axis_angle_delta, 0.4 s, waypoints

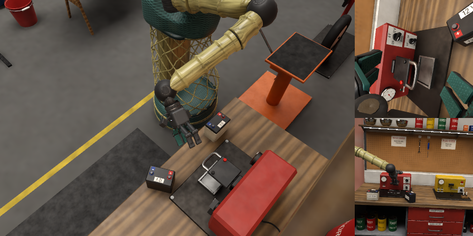R 650 -737 215, 77 -21 -61, -59 13 -80, 112. Camera 965 -1154 1171, -38 41 -83, 73 69 1

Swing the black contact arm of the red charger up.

position: 1.1 3.9 -0.8; rotation: 0.12 0.28 0.95 15.5; gripper: 11.2
